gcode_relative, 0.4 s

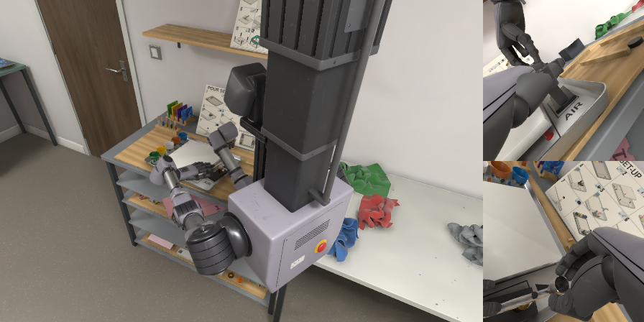R 654 -221 119, 0 1 -100, 86 -51 0, 27, tips 15 26 124, 22 67 125, 5 68 125, -11 40 66, -27 37 60. L 627 -57 26, 1 -45 -90, 1 90 -45, 30, tips 56 -104 74, 30 -143 97, 5 -154 102, -20 -145 98, -44 -122 85. Base. Camera -368 444 1019, 63 -48 -61, -59 -81 2

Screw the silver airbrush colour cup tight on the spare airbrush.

T1 G91 G1 X0.4 Y0.2 Z-0.3 A0.0 B0.0 C0.0 S14.0
T1 M100 (thumb) 0.1 3.5 0.0
T1 M100 (index) -1.4 -5.7 0.0
T1 M100 (middle) 0.0 -4.8 0.0
T2 G91 G1 X0.0 Y0.0 Z0.0 A0.0 B0.0 C0.0 S14.5
